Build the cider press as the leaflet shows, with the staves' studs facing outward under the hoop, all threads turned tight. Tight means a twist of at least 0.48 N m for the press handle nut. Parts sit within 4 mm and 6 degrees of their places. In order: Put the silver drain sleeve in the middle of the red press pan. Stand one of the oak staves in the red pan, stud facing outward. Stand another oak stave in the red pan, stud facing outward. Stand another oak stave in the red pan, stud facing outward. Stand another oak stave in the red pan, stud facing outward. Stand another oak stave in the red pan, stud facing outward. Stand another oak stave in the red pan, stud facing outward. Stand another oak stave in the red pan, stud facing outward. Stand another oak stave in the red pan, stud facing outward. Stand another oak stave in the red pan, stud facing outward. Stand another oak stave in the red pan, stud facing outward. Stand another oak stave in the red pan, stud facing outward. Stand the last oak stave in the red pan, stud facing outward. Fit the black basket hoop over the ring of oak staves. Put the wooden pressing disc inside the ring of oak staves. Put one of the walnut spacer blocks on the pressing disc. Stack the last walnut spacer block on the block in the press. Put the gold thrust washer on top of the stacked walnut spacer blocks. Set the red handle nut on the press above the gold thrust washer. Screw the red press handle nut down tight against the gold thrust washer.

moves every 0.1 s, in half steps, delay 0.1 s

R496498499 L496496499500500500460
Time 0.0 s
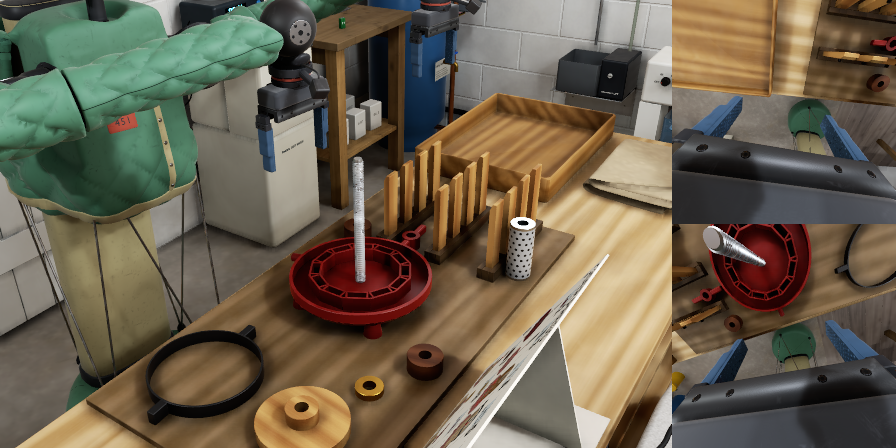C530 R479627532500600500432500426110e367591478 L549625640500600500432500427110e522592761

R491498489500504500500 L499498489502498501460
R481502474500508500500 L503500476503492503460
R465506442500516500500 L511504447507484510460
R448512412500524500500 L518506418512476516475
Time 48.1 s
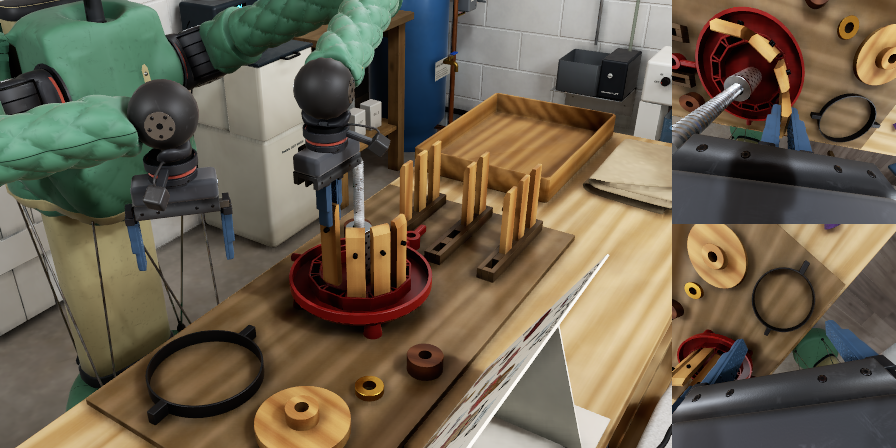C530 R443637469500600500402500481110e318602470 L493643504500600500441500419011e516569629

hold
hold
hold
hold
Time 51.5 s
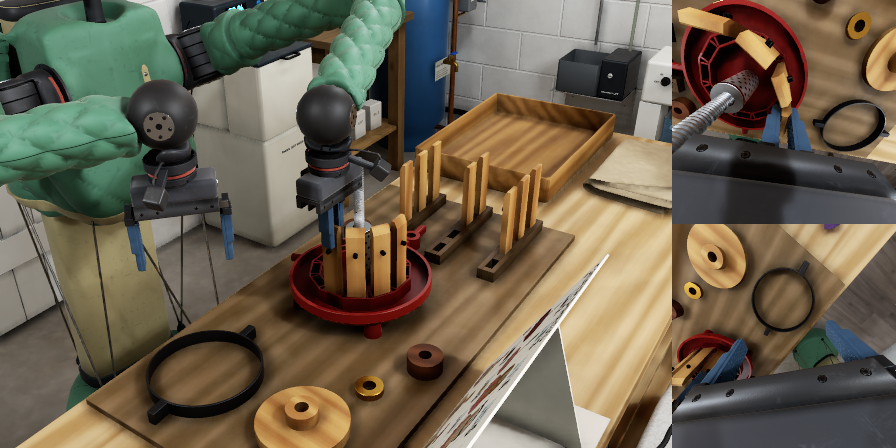C530 R443637469500600500402500481110e318602470 L493652504500600500442500419011e517573627

hold
L501500504499500502516
hold
hold
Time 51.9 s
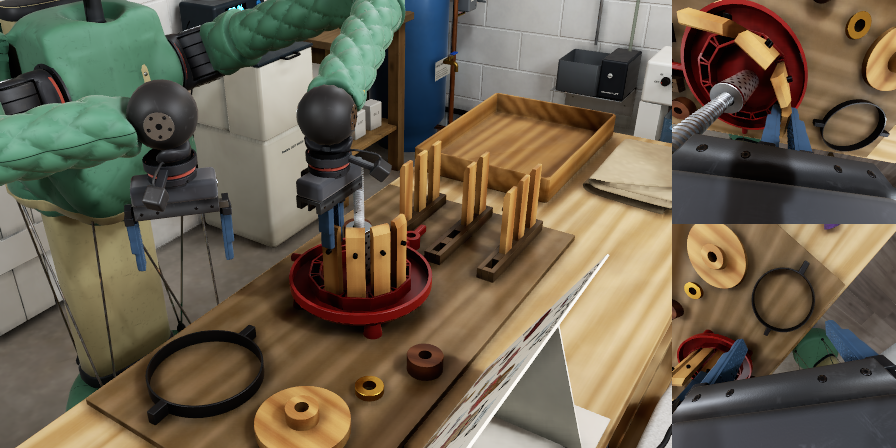C530 R443637469500600500402500481110e318603470 L493652504499600500442500419011e517573627

hold
L499486502
L499468504
L498452508500502500500
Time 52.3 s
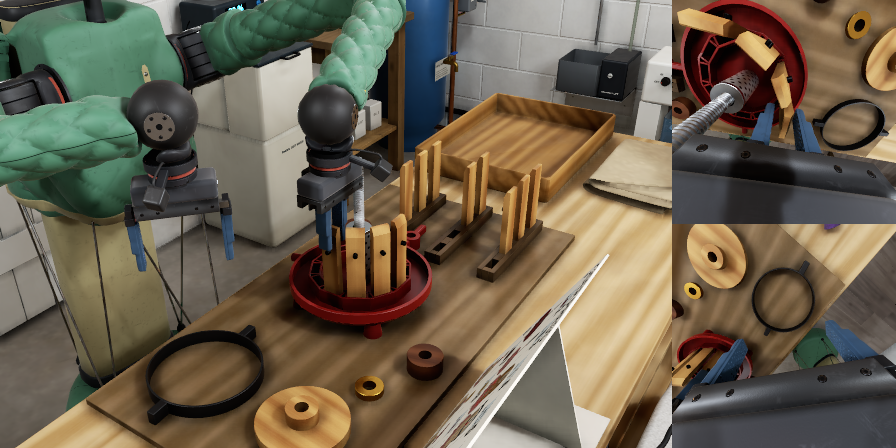C530 R443637469500600500402500481110e318602470 L493650504499600500442499419027e517573628

L496442513500504500500e492488498
L493444531498514499500e500484515
L487462567500528500500e517490540
L488484601500542500503e536504564
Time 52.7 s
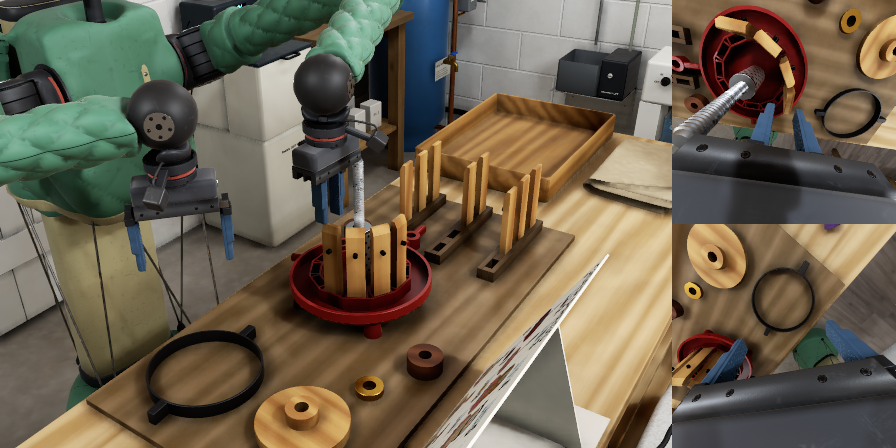C530 R443637469500600500402500481110e318602470 L492640508499600500436499423027e517568631

L491494618500552500500e543512581
L499498625500558500500e545520588
L509502621502560501500e545526590
L521508616502560501500e543534589
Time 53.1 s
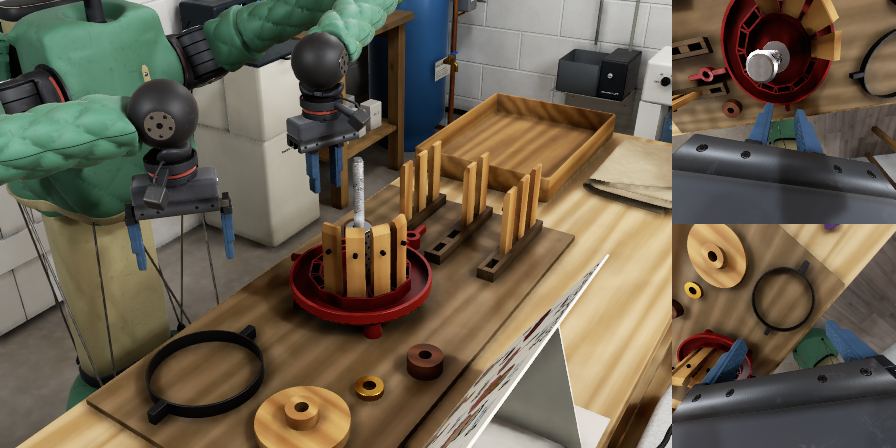C530 R443637469500600500402500481110e318603470 L492640535500600500409500458030e528569656

L532510611502560501500e540540591
L543510604502560501500e537544590
L557510600502560501500e534546591
L566510594502560501500e528546589
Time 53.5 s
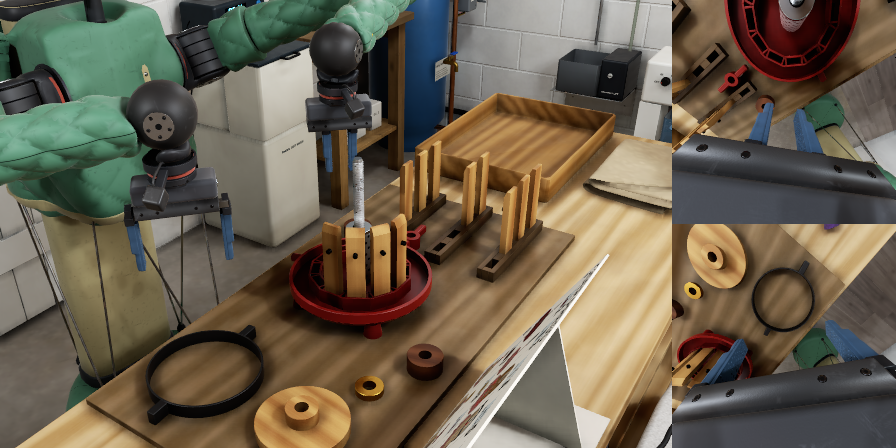C530 R443637469500600500402500481110e318603470 L500642557500600500400500501030e536576678

L578510589500560500500e524548590
L588510584500560500500e519550587
L595508575500556500500e514546575
L590510562500550500500e510542559
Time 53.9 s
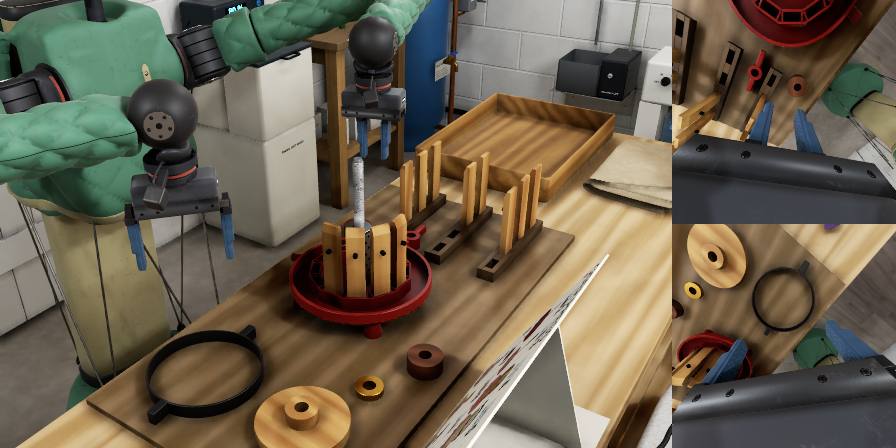C530 R443637469500600500402500481110e318603470 L519645574500600500409500542030e540585699

L571514543500536500500
L545520525501522498500
L519524512501510498500
L503518503
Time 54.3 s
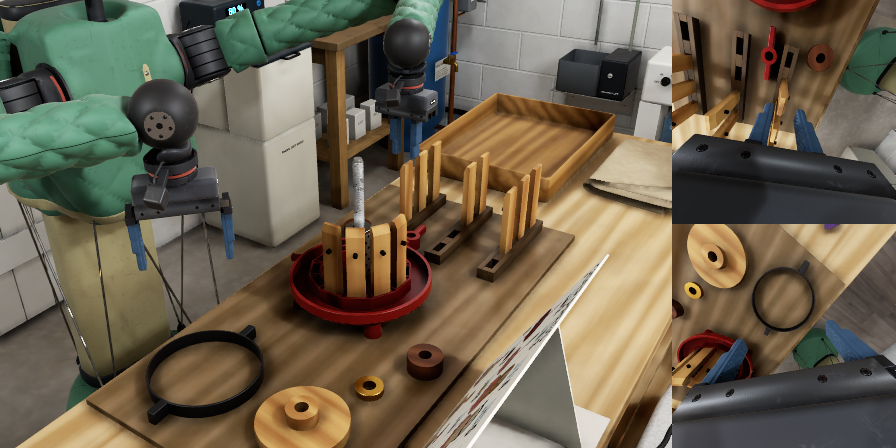C530 R443637469500600500402500481110e318603470 L530649580500600500419500559030e541591707

L498508501
L498500501500500500500
hold
hold
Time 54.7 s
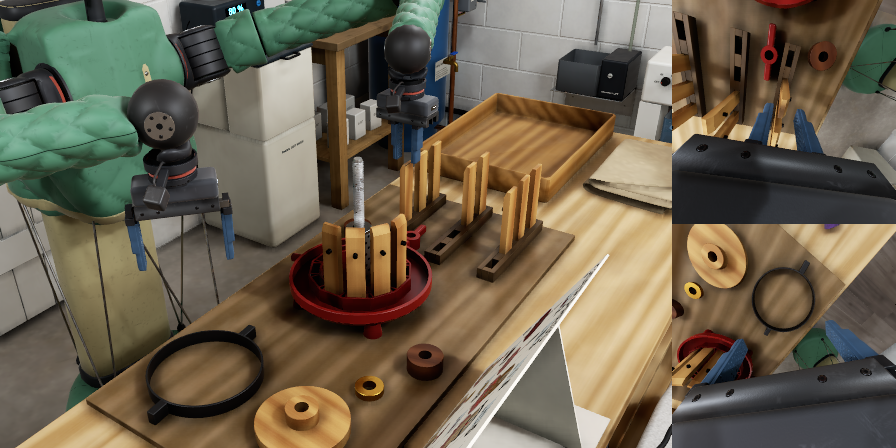C530 R443637469500600500402500481110e318603470 L530650580500600500419500559030e541591707

hold
hold
hold
L498498499
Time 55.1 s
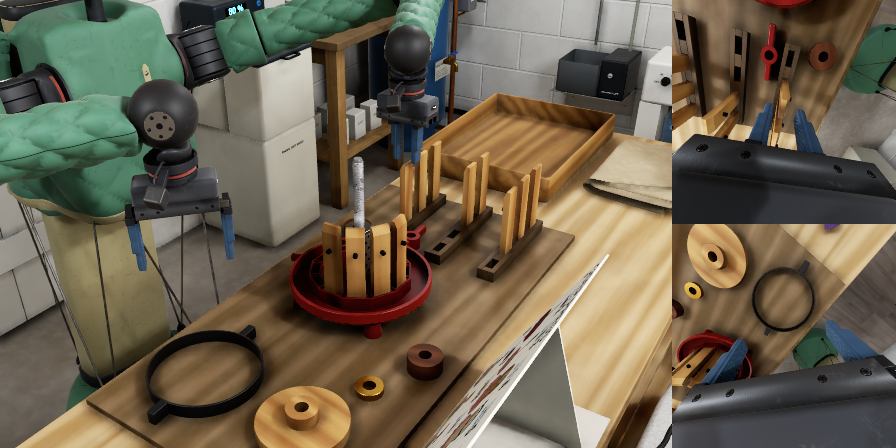C530 R443637469500600500402500481110e318603470 L530650580500600500419500559030e541591707

hold
hold
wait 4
L499506504
L499518504
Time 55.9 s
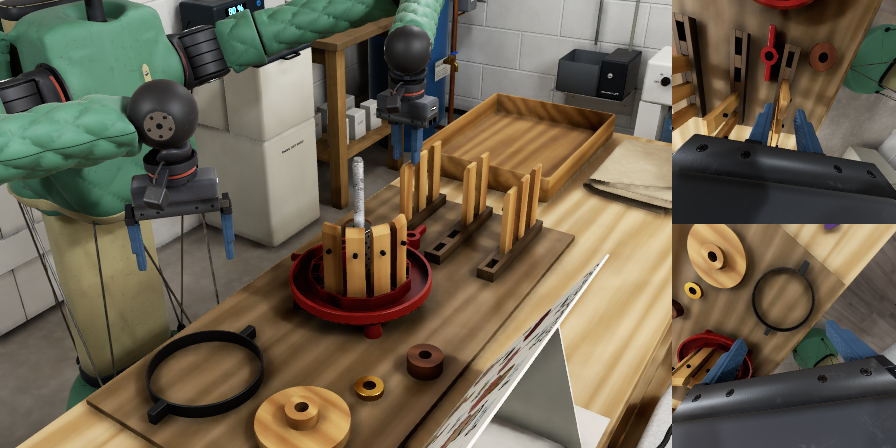C530 R443637469500600500402500481110e318603470 L530651580500600500419500559030e541592706

L499532504
L499538502e505514483
L499534502
L499524502500500500470
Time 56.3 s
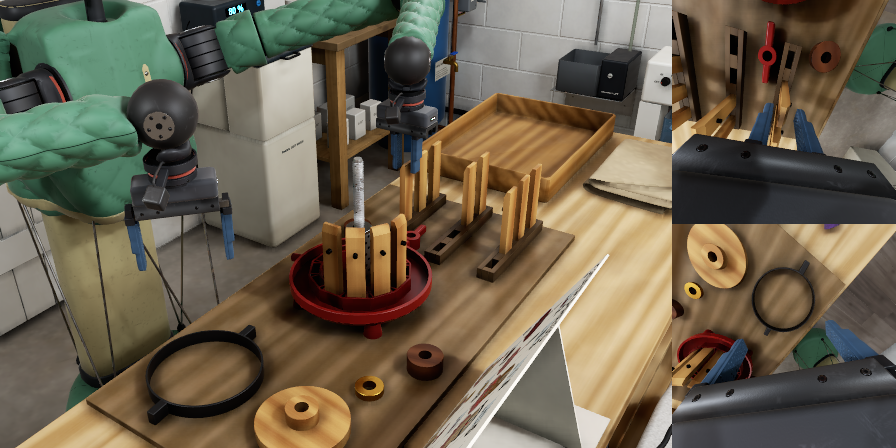C530 R443637469500600500402500481110e318603470 L530657580500600500419500559030e542594706

L498510501
L498502501
hold
hold
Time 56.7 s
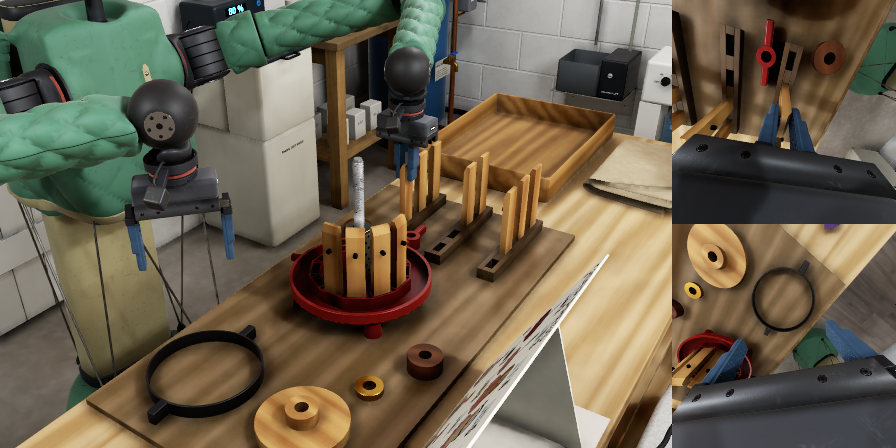C530 R443637469500600500402500481110e318603470 L529660580500600500419500559011e542595706

hold
L499496502
L499482502
L498462501
L490438497500496500500
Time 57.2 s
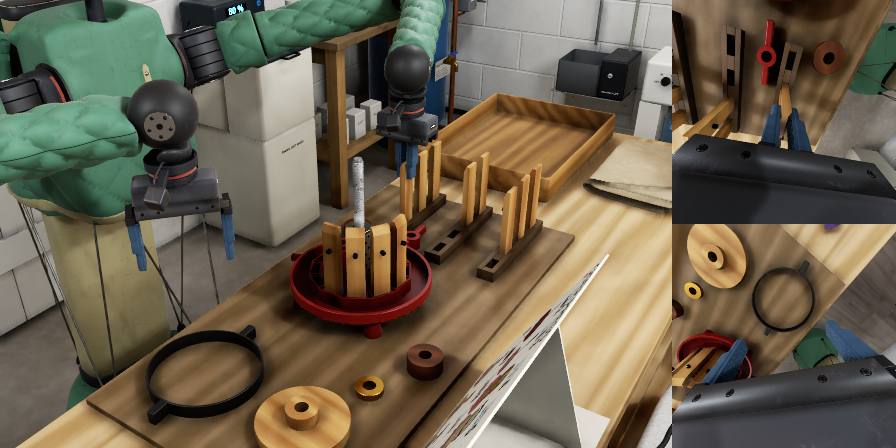C530 R443637469500600500402500481110e318603470 L529657580500600500419500559011e542594706

L481426488500492500500e493466473
L457434469501482498500e494460450
L435452450501472498500e494462427
L419470433500464500500e494466407
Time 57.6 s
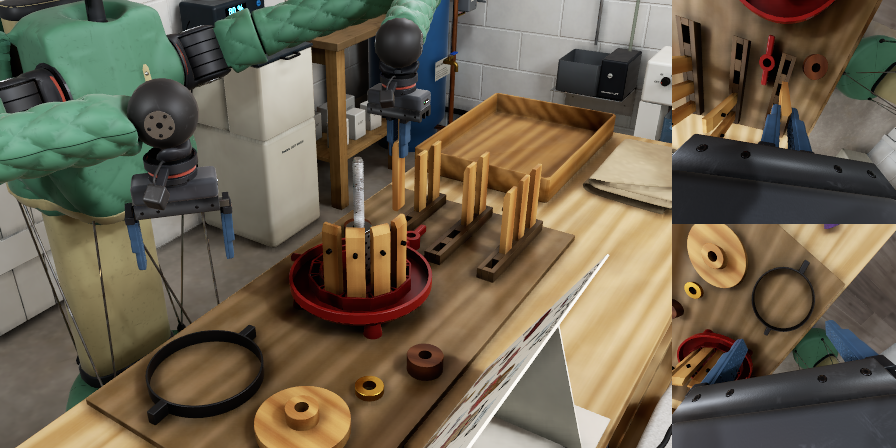C530 R443636470500600500402500481110e318603470 L523645575500600500414500551011e540588703

L416476422499458502500e489466395
L419476414500456500500e485466387
L422476409498456499500e479468384
L430476405498456499500e474470382
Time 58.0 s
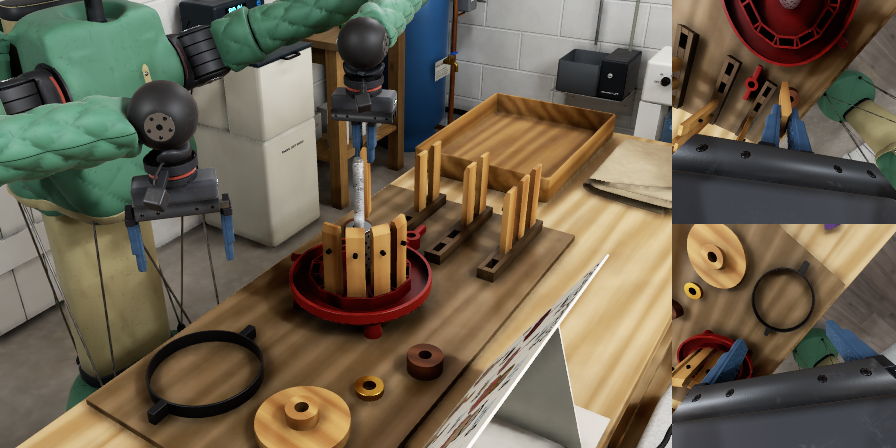C530 R443637469500600500402500481110e318603470 L507641558500600501403500522011e538579684

L438478405498456501500e469474385
L446476399498456501500e464476381
L455476397498458499500e461482383
L458478392500458500500e456486379
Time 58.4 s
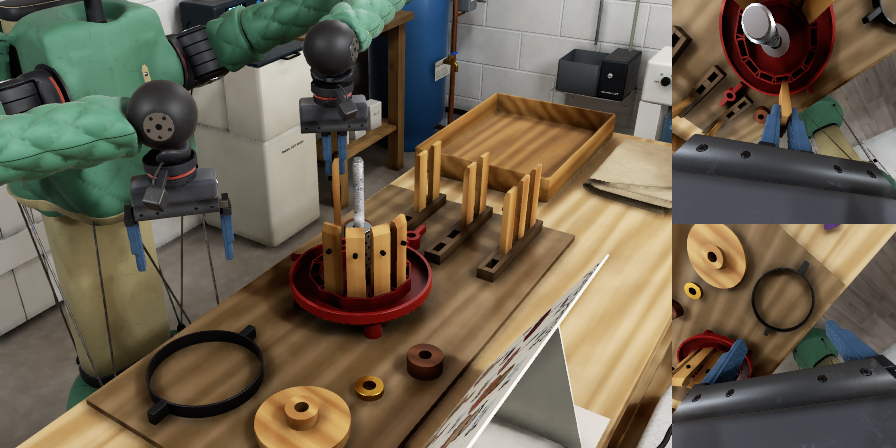C530 R443637469500600500402500481110e318603470 L493636534500600500401500487011e528570655

L466482394498458499500e452492384
L476496412498466499500e459504403
L485514435498476499500e472516423
L495534465498486499500e488528447
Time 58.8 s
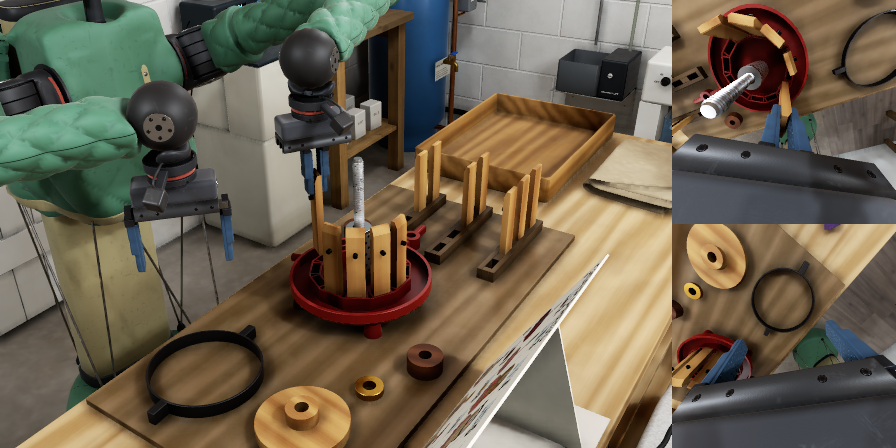C530 R443637469500600500402500481110e318603470 L487635516500600501407500464011e521568640

L500546485498492499500e498532464
L501542498
L499524502
hold
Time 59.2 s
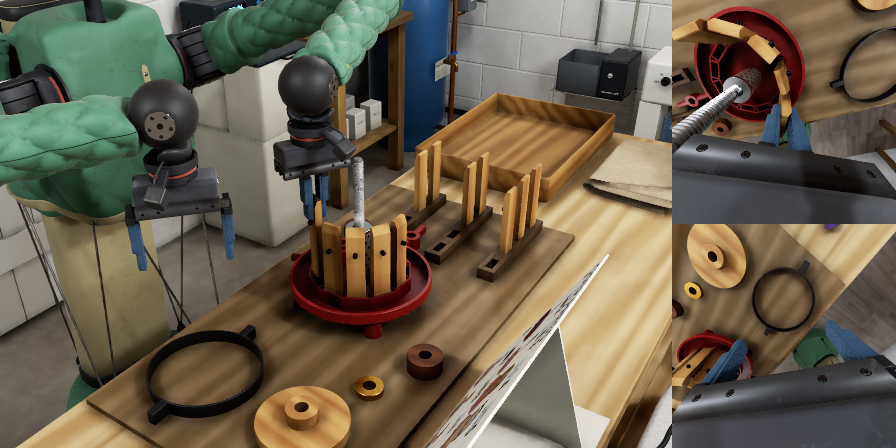C530 R443637469500600500402500481110e318602470 L487644512500600500409500459011e520571634

L499500502
hold
hold
hold
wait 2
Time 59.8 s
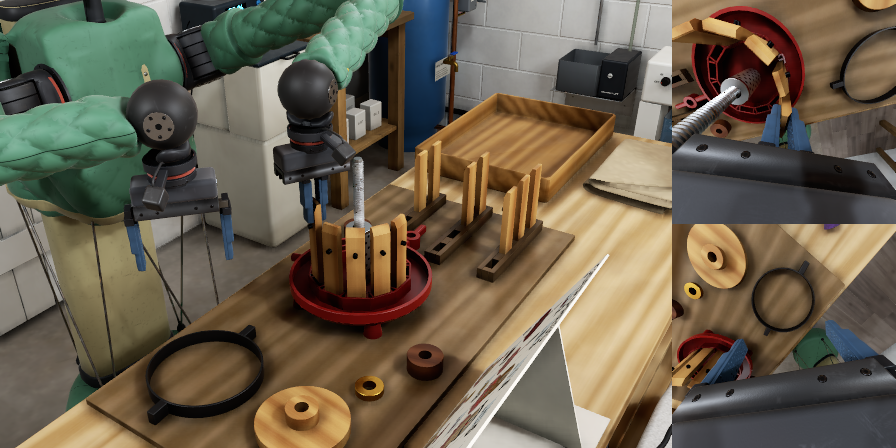C530 R443637469500600500402500481110e318602470 L487645512500600500409500459011e520572633

L500496506
hold
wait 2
L501500502
L501504502
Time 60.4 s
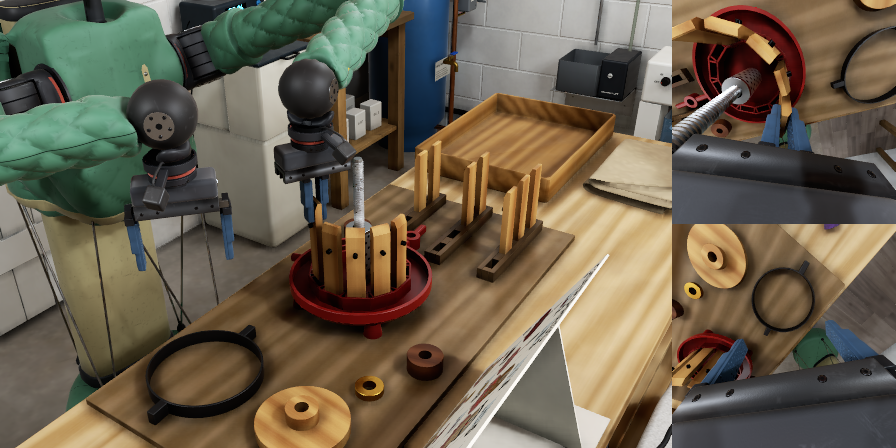C530 R443637469500600500402500481110e318602470 L487644512500600500409500459011e520572634

L501508502
L499508504
L499508504
L501508504
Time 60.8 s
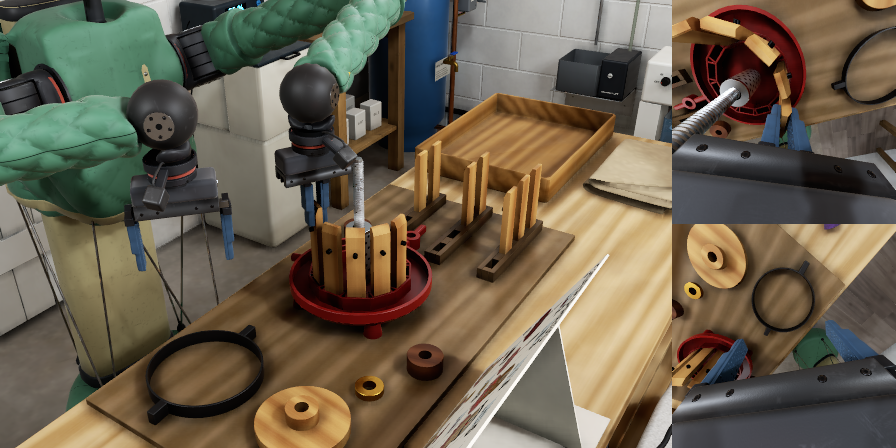C530 R443637469500600500402500481110e318602470 L487647512500600500409499459011e521573634

L501510502
L501508502
L499508504
L499508504
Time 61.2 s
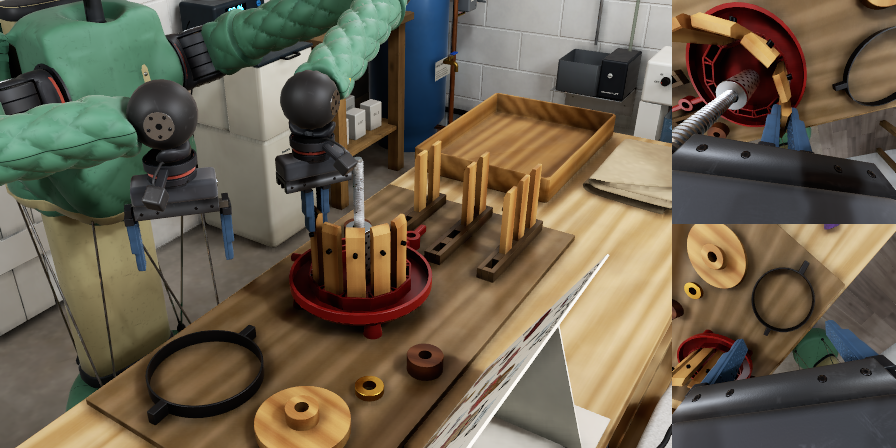C530 R443637469500600500402500481110e318602470 L487649512499600500409499459011e521575633

L499508504e497512482
L501508502e497512482
L501506502500500500500
hold
